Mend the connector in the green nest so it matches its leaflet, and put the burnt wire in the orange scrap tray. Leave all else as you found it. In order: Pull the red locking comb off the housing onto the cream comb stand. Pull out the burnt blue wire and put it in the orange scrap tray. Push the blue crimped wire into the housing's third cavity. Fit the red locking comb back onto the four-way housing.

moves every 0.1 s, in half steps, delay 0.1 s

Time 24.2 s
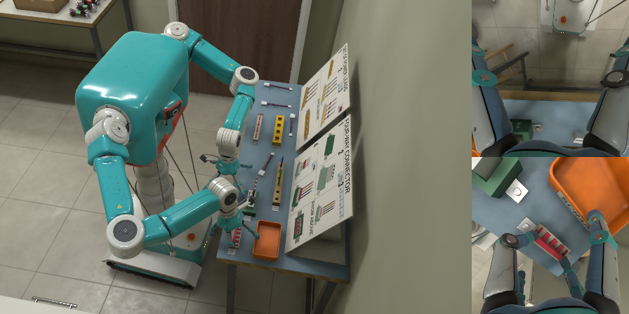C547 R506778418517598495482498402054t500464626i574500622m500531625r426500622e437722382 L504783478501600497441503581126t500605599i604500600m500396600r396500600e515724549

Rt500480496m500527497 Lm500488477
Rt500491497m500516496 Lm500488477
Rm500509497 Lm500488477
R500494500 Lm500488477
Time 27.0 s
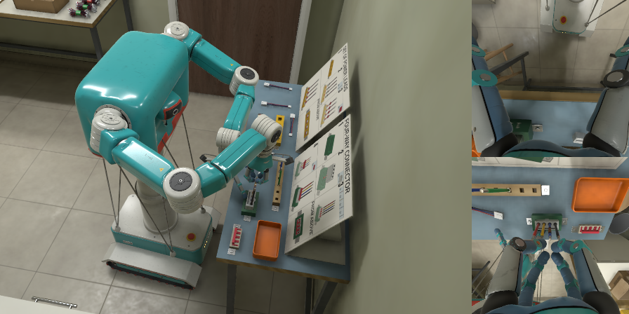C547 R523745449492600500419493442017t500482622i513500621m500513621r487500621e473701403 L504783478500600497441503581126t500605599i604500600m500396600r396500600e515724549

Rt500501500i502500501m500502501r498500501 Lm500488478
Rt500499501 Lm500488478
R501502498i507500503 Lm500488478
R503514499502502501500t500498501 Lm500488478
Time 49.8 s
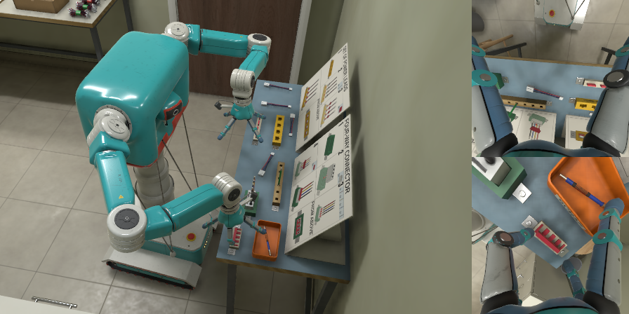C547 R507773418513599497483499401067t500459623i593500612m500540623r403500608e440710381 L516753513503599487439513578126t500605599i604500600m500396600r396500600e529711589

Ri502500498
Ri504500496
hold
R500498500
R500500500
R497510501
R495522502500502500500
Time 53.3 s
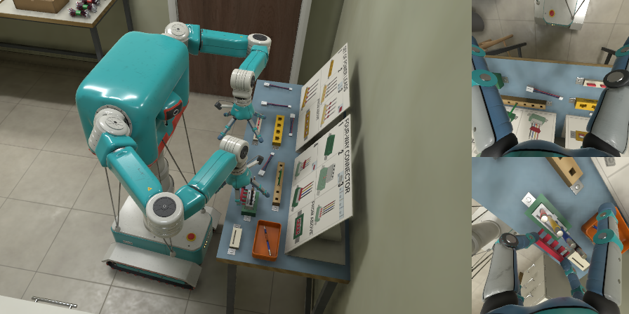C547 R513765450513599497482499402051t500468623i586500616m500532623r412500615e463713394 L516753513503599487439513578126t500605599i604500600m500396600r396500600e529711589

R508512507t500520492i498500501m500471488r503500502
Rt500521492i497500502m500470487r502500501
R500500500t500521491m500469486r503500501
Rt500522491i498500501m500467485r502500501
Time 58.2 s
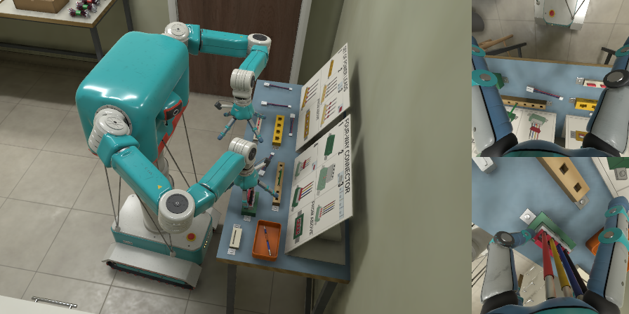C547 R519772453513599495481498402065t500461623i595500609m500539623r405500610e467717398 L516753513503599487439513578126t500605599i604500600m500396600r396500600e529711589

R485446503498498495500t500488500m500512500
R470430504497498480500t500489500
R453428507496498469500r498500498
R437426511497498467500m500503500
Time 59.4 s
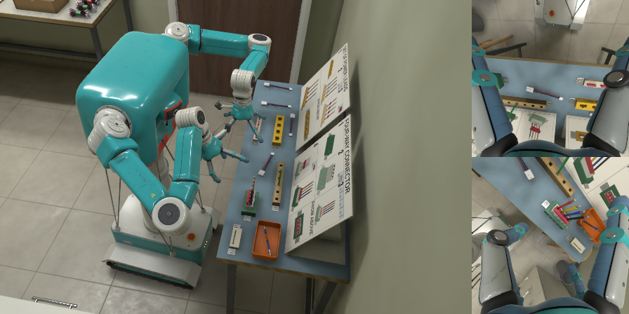C547 R495743459541591493484500401089t500449623i596500609m500551623r406500610e465722397 L516753513503599487439513578126t500605599i604500600m500396600r396500600e529711589

hold
hold
hold
hold
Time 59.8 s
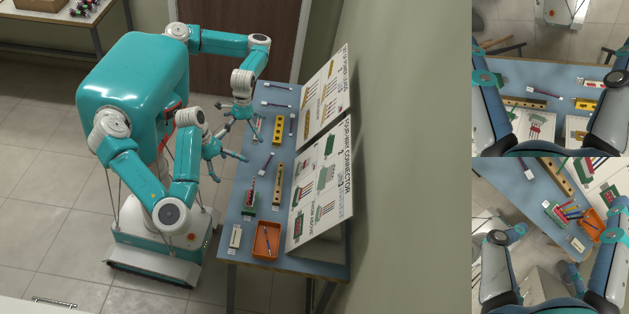C547 R495743459541591493483500401089t500449623i596500609m500551623r406500610e465723398 L516753513503599487439513578126t500605599i604500600m500396600r396500600e529711589

hold
hold
hold
hold
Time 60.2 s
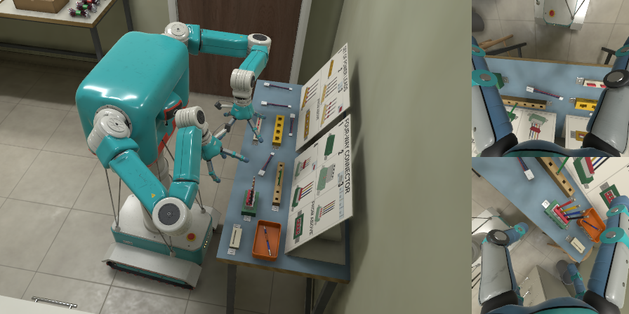C547 R495743459541591493484500401089t500449623i596500609m500551623r406500610e465723398 L516753513503599487439513578126t500605599i604500600m500396600r396500600e529711589

done
